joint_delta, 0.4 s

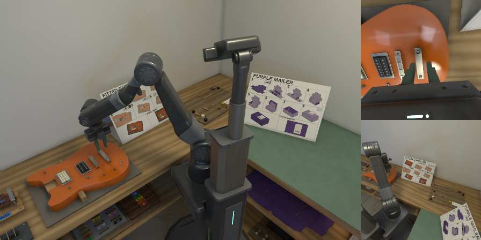R joints -64 35 84 0 61 48, 334 419 971, 0 -1 -100, 27 -96 0, 27. Torso joints 453. Base. Camera -783 451 1869, 75 -31 -59, -40 -91 -4

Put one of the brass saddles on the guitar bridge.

R565440594500467392491
